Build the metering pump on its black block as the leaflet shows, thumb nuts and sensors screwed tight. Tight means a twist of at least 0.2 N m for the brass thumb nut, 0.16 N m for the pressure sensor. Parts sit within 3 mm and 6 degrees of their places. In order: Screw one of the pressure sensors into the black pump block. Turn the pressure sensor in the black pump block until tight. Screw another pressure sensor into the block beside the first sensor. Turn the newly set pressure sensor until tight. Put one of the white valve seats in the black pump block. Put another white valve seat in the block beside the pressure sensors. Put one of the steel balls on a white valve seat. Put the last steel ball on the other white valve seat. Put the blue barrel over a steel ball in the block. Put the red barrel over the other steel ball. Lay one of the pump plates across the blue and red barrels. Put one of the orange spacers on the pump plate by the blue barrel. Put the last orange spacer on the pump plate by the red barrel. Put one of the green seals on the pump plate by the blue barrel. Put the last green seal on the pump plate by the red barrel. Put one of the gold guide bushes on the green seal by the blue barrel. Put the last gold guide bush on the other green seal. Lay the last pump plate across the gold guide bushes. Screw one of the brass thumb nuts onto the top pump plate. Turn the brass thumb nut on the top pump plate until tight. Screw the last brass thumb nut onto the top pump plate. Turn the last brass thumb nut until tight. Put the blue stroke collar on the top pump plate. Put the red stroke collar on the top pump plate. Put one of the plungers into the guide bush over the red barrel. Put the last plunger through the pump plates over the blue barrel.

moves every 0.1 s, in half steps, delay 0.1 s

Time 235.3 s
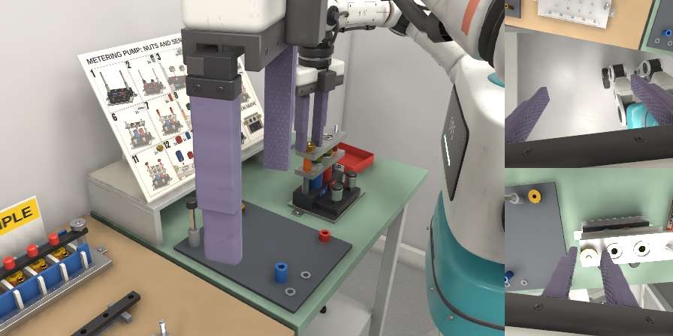C529 R529599459500600500563500578037e586540508 L500549325500600500530500595128e538517270

R500500500500394500500
R500500500500394500500
R500500500500394500500
R500500500500394500500e498508502
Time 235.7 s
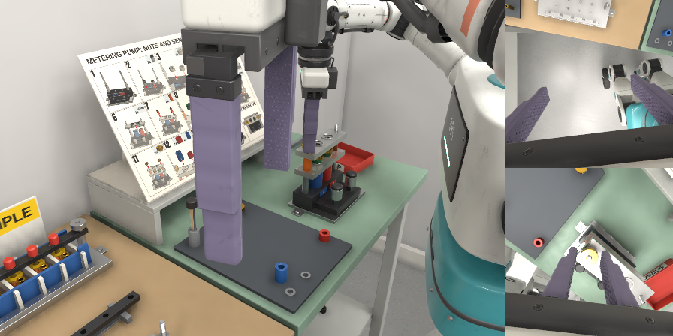C529 R529599459500600500486500599037e585542508 L500549325500600500530500595128e538517270

R500500500500394500500
R500500500500394500500
R500500500500396500500
R500500500500396500500e498508502
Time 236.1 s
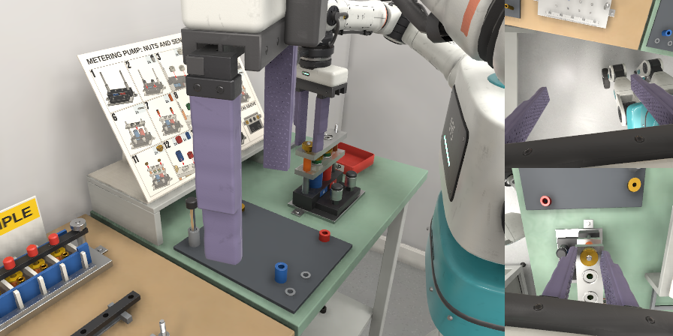C529 R529599459500600500418500558037e585544509 L500549325500600500530500595128e538517270

R500500500500394500500
R500500500500394500500
R500500500500394500500e498506500
R500500500500394500500
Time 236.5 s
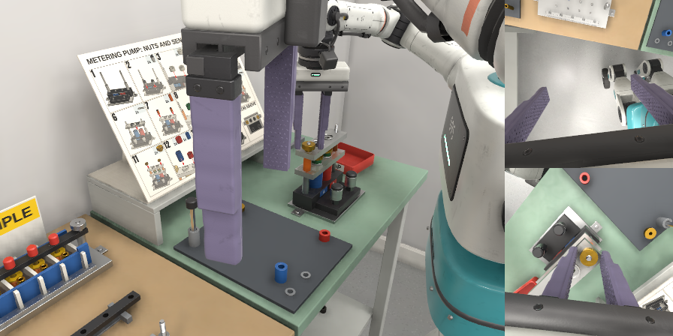C529 R529599459500600500402500480037e584546509 L500549325500600500530500595128e538517270

R500500500500394500500
R500502500500394500500e498506500
R500500502500394500500
R500500500502394500500
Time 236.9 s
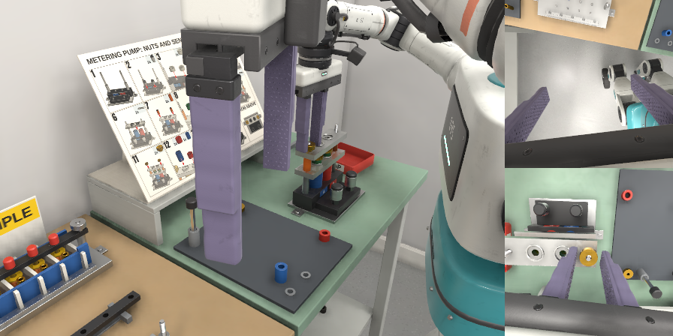C529 R529599459500600500448499415037e584548509 L500549325500600500530500595128e538517270

R500500500502394500500
R500500500500394500500e498506500
R500500500500394500500
R500500500500402500500
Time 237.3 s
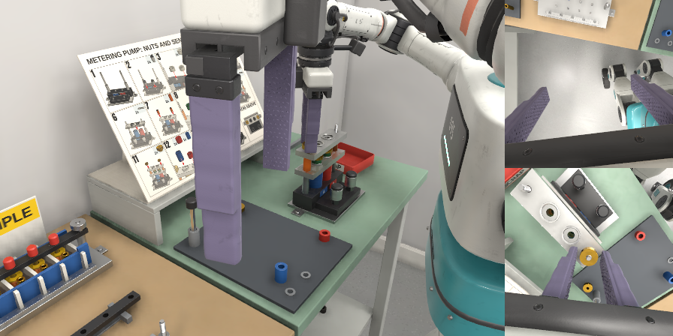C529 R529599459500600500527500404037e583550509 L500549325500600500530500595128e538517270

R500500500500440500500
R500500500500480500500
hold
R500500500500500500463
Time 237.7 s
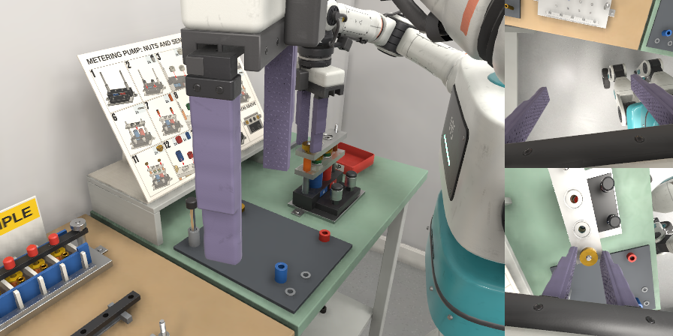C529 R530599459500600500552500414037e582551509 L500549325500600500530500595128e538517270

hold
hold
hold
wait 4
R500500500500546500500
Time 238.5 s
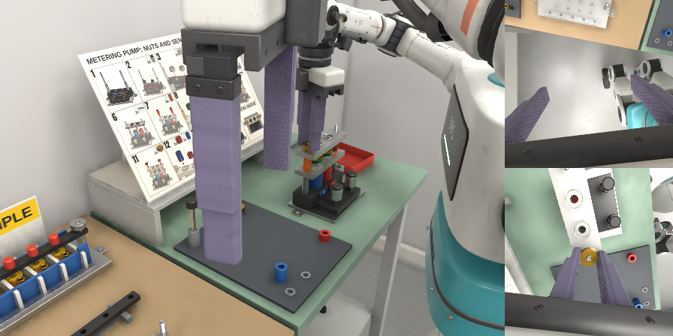C529 R529599459500600500552500414026e582551509 L500549325500600500530500595128e538517270

R500500500500592500500e504488499
R500500500500608500500
R500500500500608500500
R500500500500608500500
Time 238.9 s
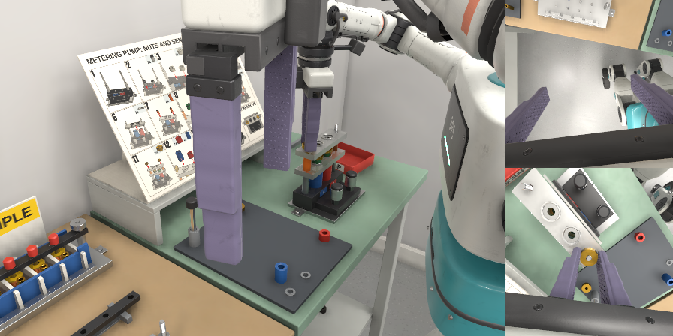C529 R529599459500600500498500400026e583549509 L500549325500600500530500595128e538517270

R500500500500608500500e504484497
R500500500500608500500
R500500500500608500500
R500500500500608498500
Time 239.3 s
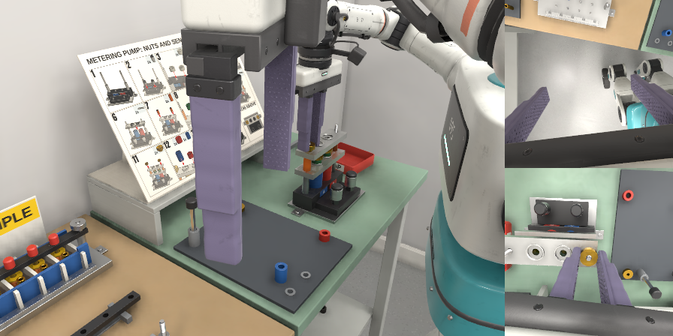C529 R529599459500600500419500442026e584547509 L500549325500600500530500595128e538517270

R500500500500608498500
R500500500500608500500e504484497
R500500500500608500500
R500500500500608500500
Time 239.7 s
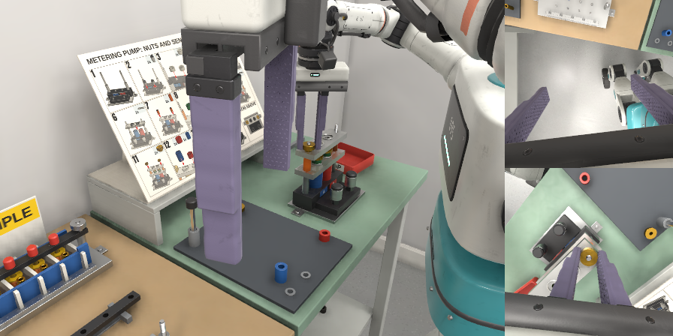C529 R529599459500600500402500521026e585544509 L500549325500600500530500595128e538517270

R500500500500606500500
R500500500500606500500e504488497
R500500500500608500500
R500500500500608500500
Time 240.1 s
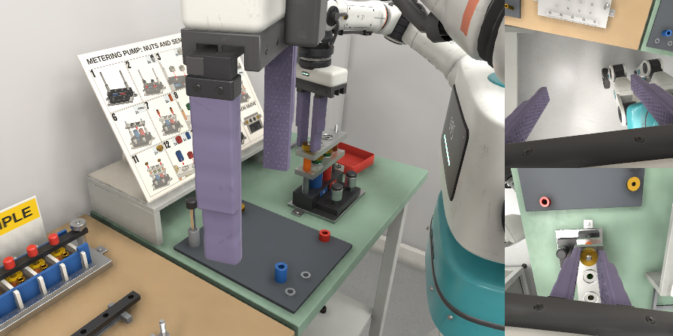C529 R529599459500600500440500580026e585543509 L500549325500600500530500595128e538517270

R500500500500608500500
R500500500500610500500e504486497
R500500500500610500500
R500500500500612500500
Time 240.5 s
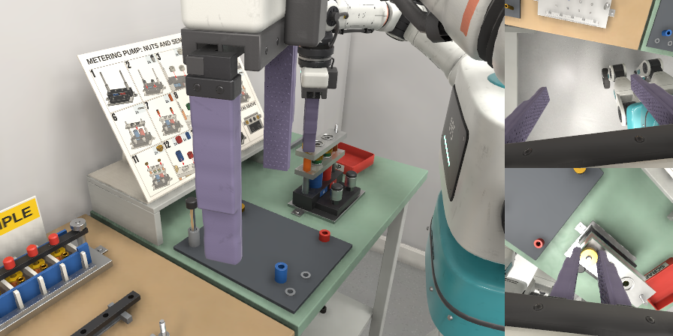C529 R529599459500600500528500596027e586540508 L500549325500600500530500595128e538517270

R500500500500604500500e504488497
R500500500500562500500
R500500500500522500500
hold
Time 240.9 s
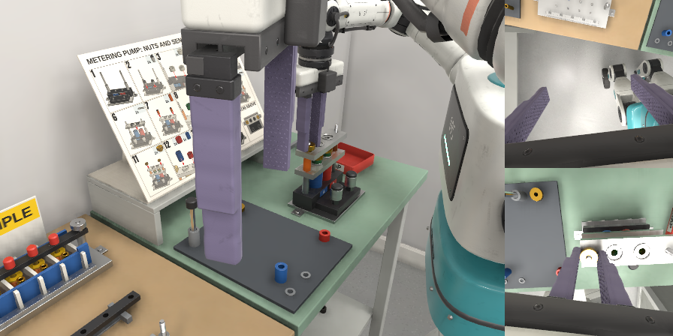C529 R529600459500600500577500564026e587539508 L500549325500600500530500595128e538517270

hold
R500500500500504500514
R500500500500502500513
hold
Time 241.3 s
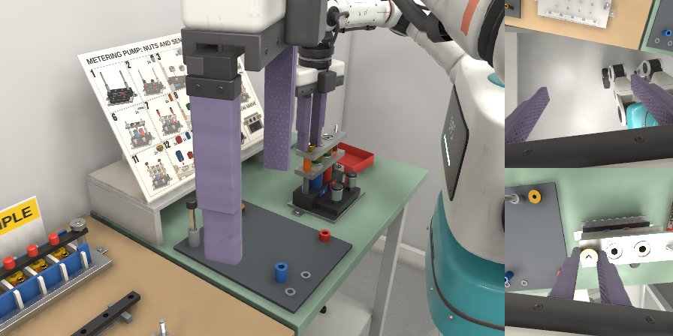C529 R529600459500600500577500564039e587539508 L500549325500600500530500595128e538517270

hold
hold
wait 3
R500484500
R498468498500496500500
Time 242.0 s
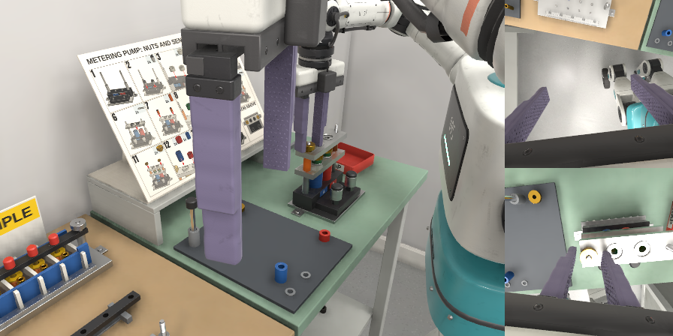C529 R530599459500600500577500563039e587538508 L500549325500600500530500595128e538517270

R491468498500488500500
R487478498500478500500
R483486497500470500500
R481492495500466500500
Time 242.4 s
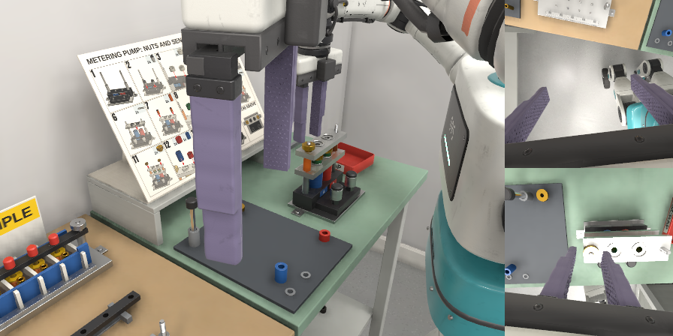C529 R527593459500600500569500572039e584537506 L500549325500600500530500595128e538517270

R480498494500464500500
R481502495500464500500
R479504496500466500500e484496491
R479504496500466500500
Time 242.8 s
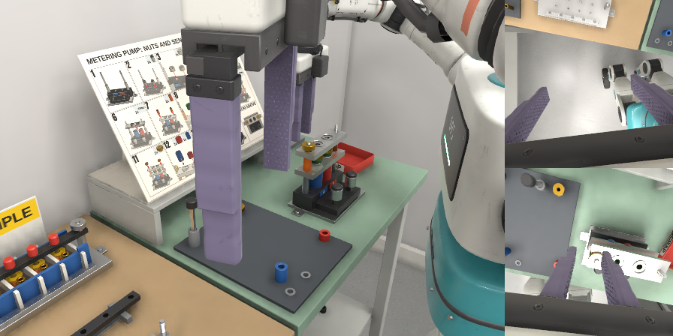C529 R523593458500600500547500588039e580536505 L500549325500600500530500595128e538517270

R479504496500464500500
R481508495500464502500
R481510495500466502500
R481510495500466500500
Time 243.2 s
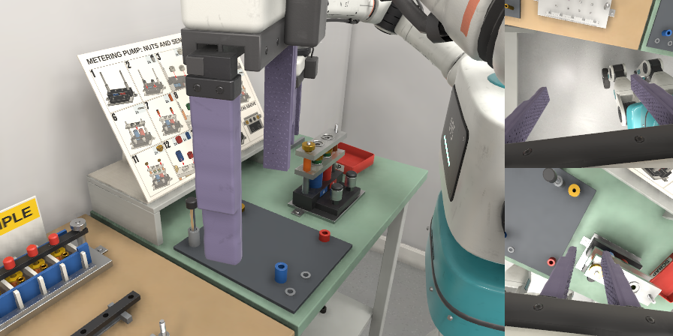C529 R518594457500600500521500598039e576537503 L500549325500600500530500595128e538517270

R479508496500464500500
R479510496500464500500
R479512496500466500500
R481512495500466502500
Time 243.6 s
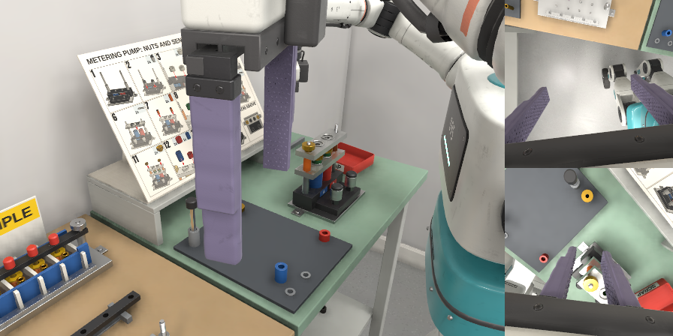C529 R514596456501600500493500600039e572539501 L500549325500600500530500595128e538517270

R481512495500464502500
R479514496500464500500
R479516496500466500500
R479514496500466500500e486500490
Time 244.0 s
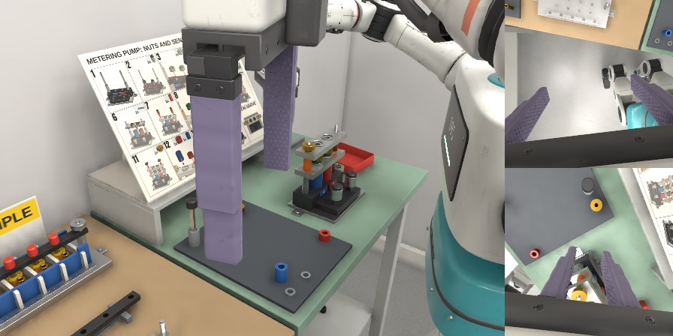C529 R509599455500600500466500594039e568541500 L500549325500600500530500595128e538517270

R481514495500464500500
R481516495500466502500
R481518495500466500500
R479518496500464500500
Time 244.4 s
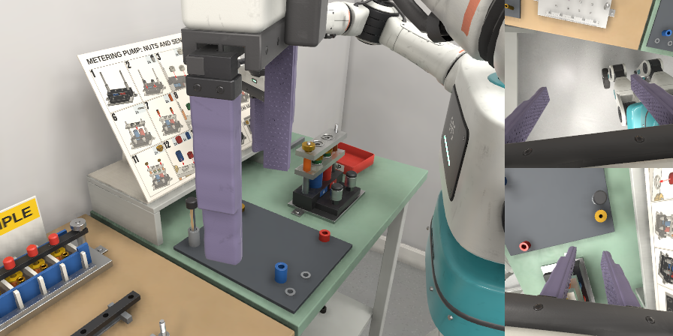C529 R505603454500600500442500582039e565543498 L500549325500600500530500595128e538517270

R479518496498464500500
R479518496498466500500
R481522495500466502500
R481524495500464502500
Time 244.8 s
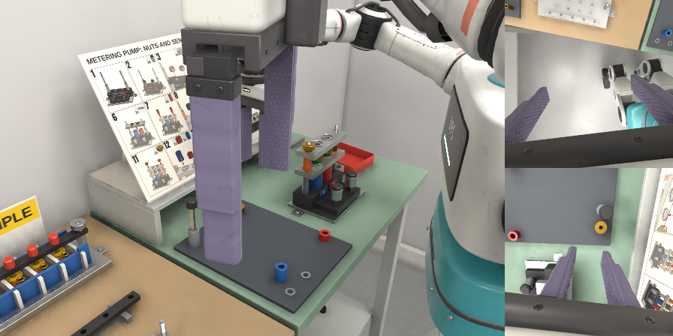C529 R500607454500600500422501563039e561546496 L500549325500600500530500595128e538517270

R480524494500464500500
R479524496500466500500
R481526495500468502500
R483530495500470502500
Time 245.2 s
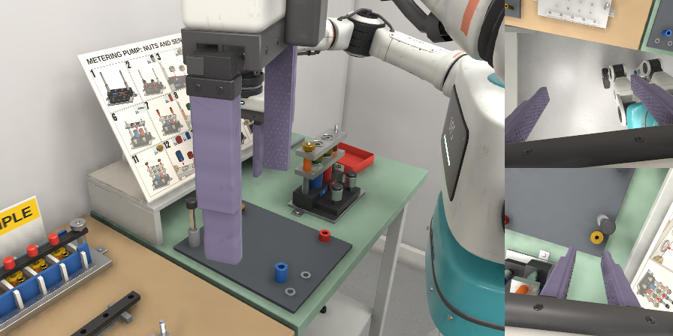C529 R496613453500600500408500539039e558549494 L500549325500600500530500595128e538517270

R485530497500474500500
R487528498500480500500
R492526500500486500500
R496524499500492500500
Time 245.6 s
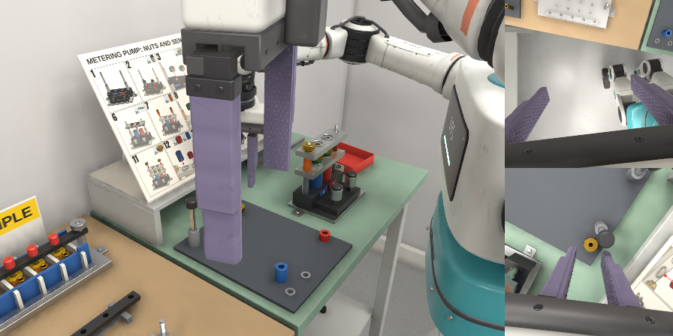C529 R493619452500600500402500522039e556552492 L500549325500600500530500595128e538517270

R498514500
hold
hold
hold
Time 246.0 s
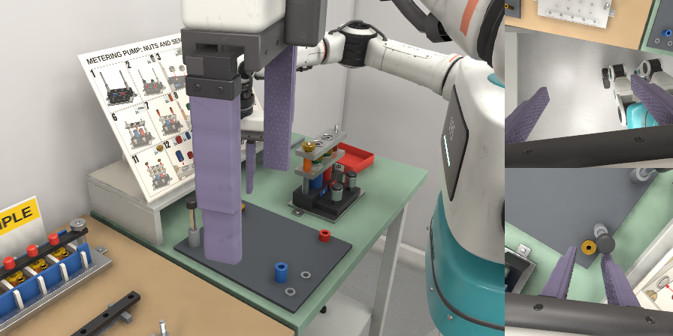C529 R492622452500600500402500520039e555553492 L500549325500600500530500595128e538517270

R500510500
R500522500
R500532500
R500534500
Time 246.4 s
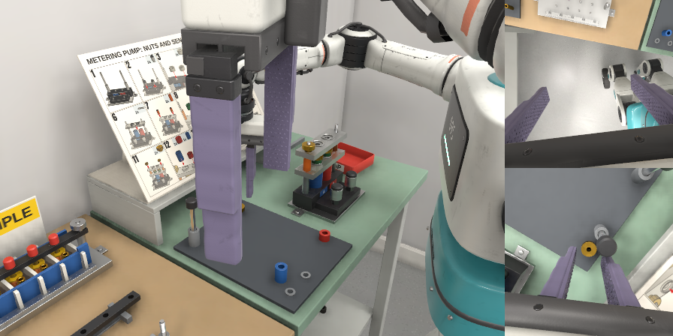C529 R492626452500600500402500520039e555555493 L500549325500600500530500595128e538517270

R500530498
R500526500
R500522500
R500516500
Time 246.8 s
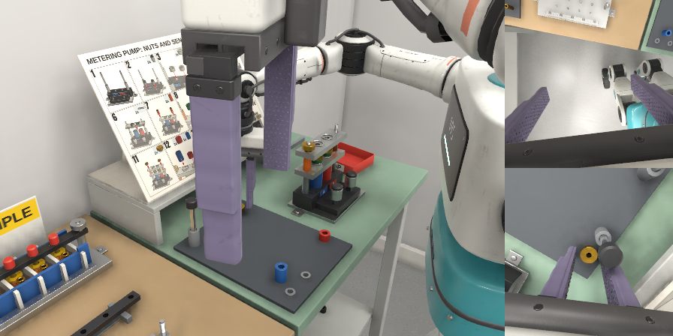C529 R492632452500600500402500520039e555558493 L500549325500600500530500595128e538517270

R500512500
R500508500
R500504500
hold
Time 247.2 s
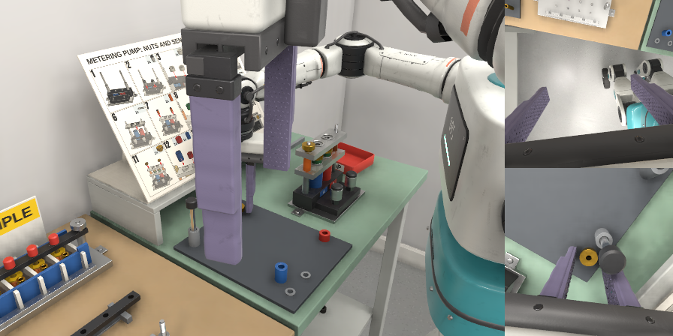C529 R492634452500600500402500520039e555559493 L500549325500600500530500595128e538517270

R500500500500500500461
hold
hold
hold
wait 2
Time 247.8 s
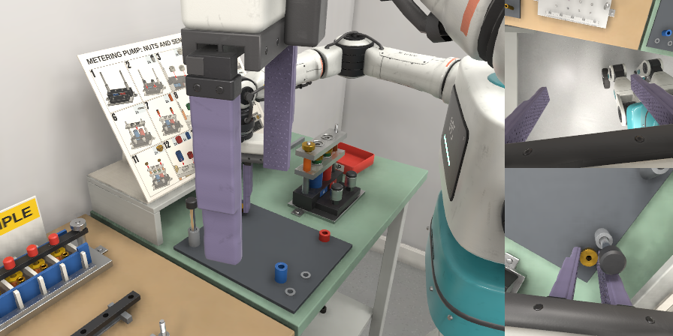C529 R492634452500600500402500520026e555559493 L500549325500600500530500595128e538517270

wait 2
R500484500
R502464502
R507446505500498500500e509470506
R514432508500494500500e514464510
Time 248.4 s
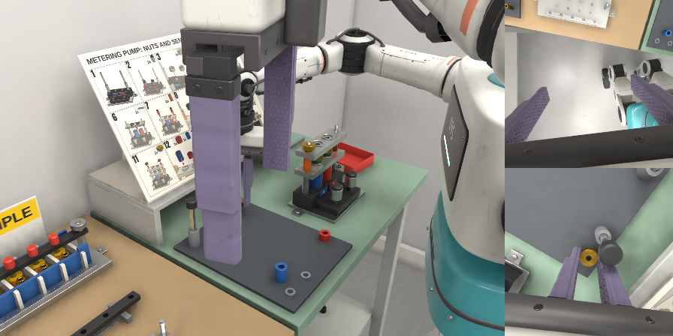C529 R493627452500600500402500519026e556555493 L500549325500600500530500595128e538517270

R527420515500490500500e523460516
R537414524500486500500
R548416530500484498500
R560424536500480498500
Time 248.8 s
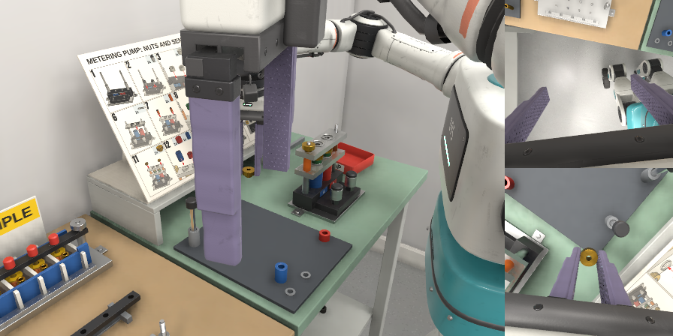C529 R501608457499600500400499509026e564547498 L500549325500600500530500595128e538517270

R567434540500476498500
R574442545502474498500
R578452548502474498500
R581458550500472498500
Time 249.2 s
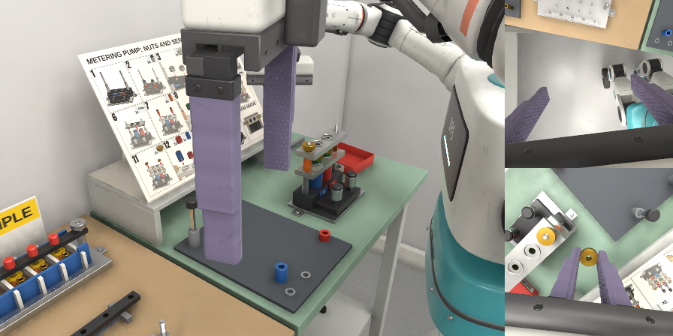C529 R517595466499600500400499490026e579544507 L500549325500600500530500595128e538517270

R583466551500470498500
R585474551500470498500
R581482550502472498500
R576490547502474498500
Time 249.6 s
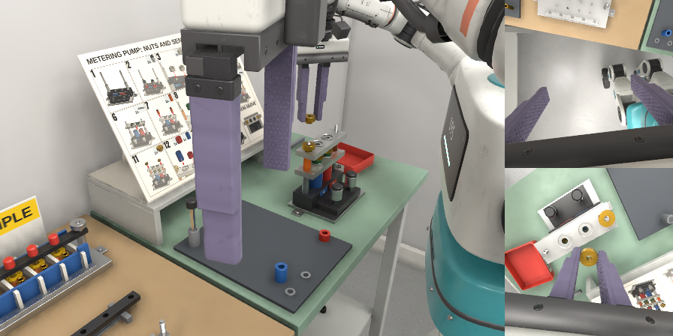C529 R535589477499600500405499468026e597547513 L500549325500600500530500595128e538517270

R565498541500478498500
R551506533500482498500
R534512520502488498500
R520514510502494498500
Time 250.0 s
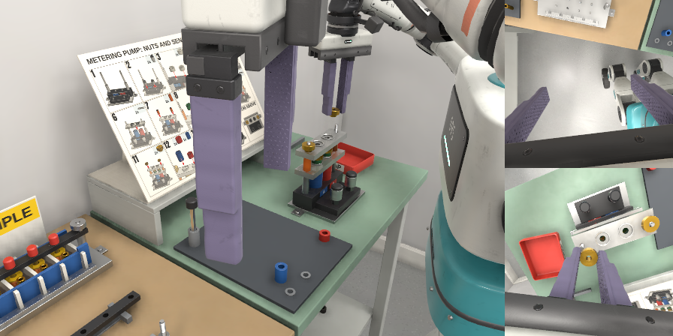C529 R547590484499600500410499456026e610552514 L500549325500600500530500595128e538517270

R507508505
hold
R500500500
hold
R500502500
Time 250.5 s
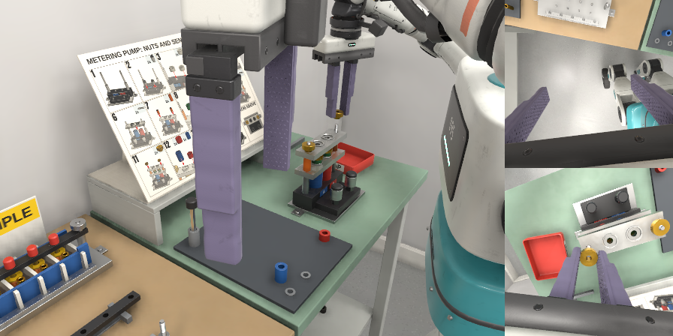C529 R548591484500600500411500455026e611552514 L500549325500600500530500595128e538517270

R500508500
R500514500
R500516502
R500516500
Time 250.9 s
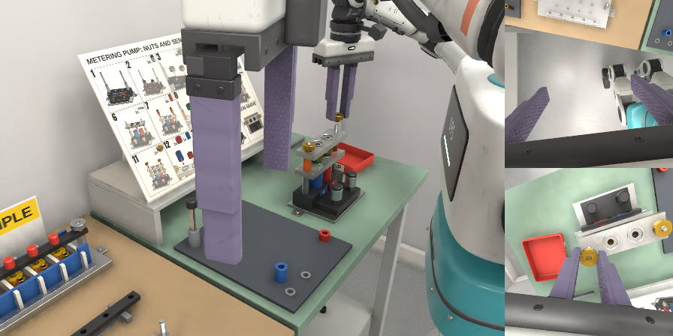C529 R548593485500600500411500455026e611553515 L500549325500600500530500595128e538517270

R500516500
R500516500
R500516500
R500516500
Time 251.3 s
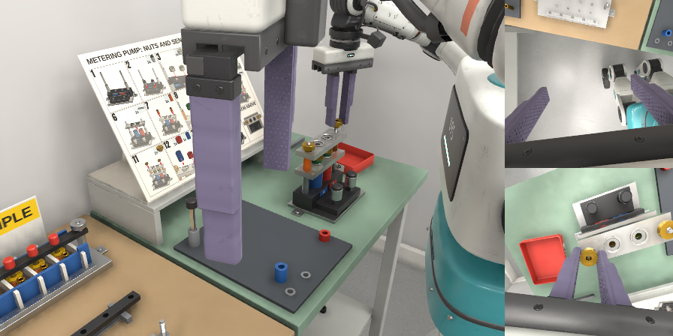C529 R548597485500600500411500455026e612555515 L500549325500600500530500595128e538517270

R500512500
R500508500
hold
hold
R500506500500544500500e506492499
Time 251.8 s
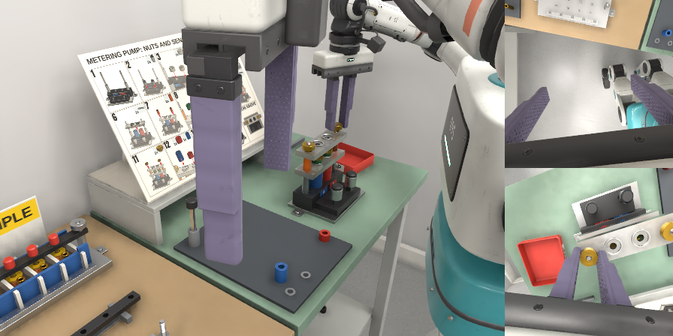C529 R548599484500600500411500455026e613555515 L500549325500600500530500595128e538517270

R500506500500588500500
R500506500498602500500
R500506500498604500500
R500506500500606500500
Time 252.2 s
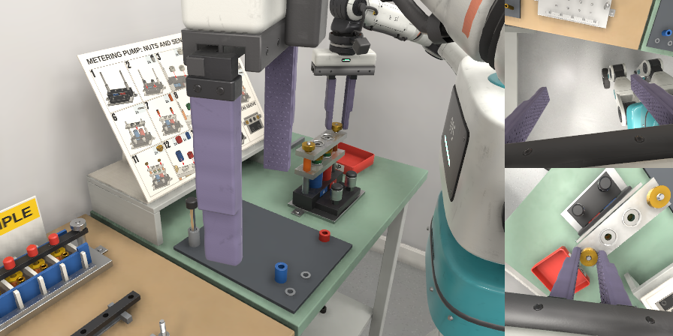C529 R548599484500600500401500515026e613554515 L500549325500600500530500595128e538517270

R500506500500606500500
R500506500500604500500
R502506500498604500500
R502506500498606500500
